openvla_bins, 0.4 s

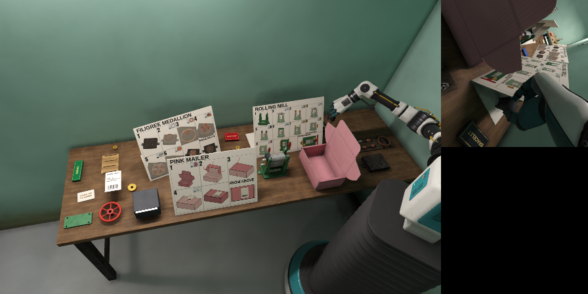R 639 -178 1646, -24 38 90, -82 42 -39, 7, tips 15 32 124, 15 64 125, 7 44 65, -10 41 57, -22 41 52. Base. Camera 1319, 3 -63 -77

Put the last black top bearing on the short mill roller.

88 114 85 135 136 147 0 128 128 128 128 128 128 128 128 127 128 129 127 128 128 128 128 128 128
